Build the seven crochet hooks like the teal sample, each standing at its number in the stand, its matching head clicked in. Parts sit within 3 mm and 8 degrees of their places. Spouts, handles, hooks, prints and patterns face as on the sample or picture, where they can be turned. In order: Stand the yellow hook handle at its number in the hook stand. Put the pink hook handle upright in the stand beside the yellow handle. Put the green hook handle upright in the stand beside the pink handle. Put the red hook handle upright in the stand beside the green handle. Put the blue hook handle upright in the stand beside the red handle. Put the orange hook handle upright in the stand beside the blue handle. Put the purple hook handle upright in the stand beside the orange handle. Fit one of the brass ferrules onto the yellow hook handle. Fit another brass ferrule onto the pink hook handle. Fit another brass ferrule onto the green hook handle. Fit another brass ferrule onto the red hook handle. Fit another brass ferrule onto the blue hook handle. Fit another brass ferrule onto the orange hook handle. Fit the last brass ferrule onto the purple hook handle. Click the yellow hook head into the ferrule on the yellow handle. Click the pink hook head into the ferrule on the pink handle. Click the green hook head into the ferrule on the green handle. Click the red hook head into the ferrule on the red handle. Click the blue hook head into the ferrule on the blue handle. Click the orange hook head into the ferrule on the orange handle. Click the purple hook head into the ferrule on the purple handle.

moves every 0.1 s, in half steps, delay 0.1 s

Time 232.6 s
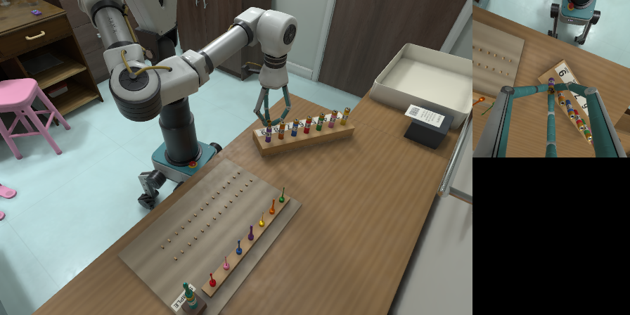C548 R523647426500600499575501566012t500487698i511506698m490506699e445585380

R501504502
R501502502
R501502502
R501502502
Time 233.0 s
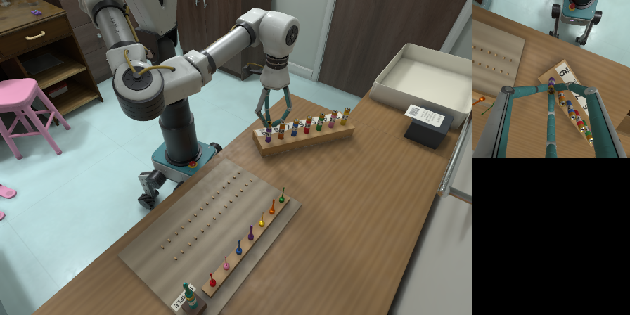C548 R523648426499600498575503566012t500487698i511506698m490506699e446585381

R501502502
R501504502
R499506503
R499508503
